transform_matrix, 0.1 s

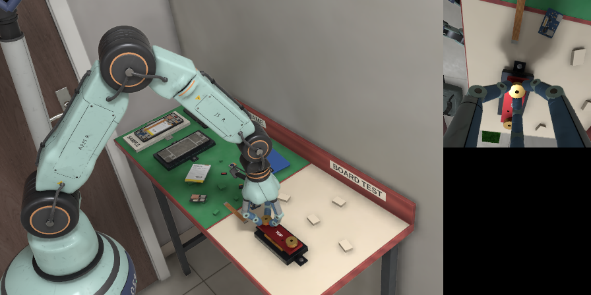R 437 72 57, 0 0 -100, 99 17 0, 21, tips 0 -18 146, 16 9 146, -16 10 146. Base. Camera 400 -815 959, -3 81 -59, 98 -9 -18
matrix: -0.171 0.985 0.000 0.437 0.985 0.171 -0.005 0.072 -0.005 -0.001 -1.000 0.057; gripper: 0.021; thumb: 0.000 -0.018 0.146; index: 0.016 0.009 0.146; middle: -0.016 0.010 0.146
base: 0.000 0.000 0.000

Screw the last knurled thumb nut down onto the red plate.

matrix: 0.300 0.954 -0.002 0.436 0.954 -0.300 -0.004 0.071 -0.005 -0.001 -1.000 0.057; gripper: 0.006; thumb: 0.000 -0.006 0.141; index: 0.001 0.000 0.138; middle: -0.003 0.000 0.138
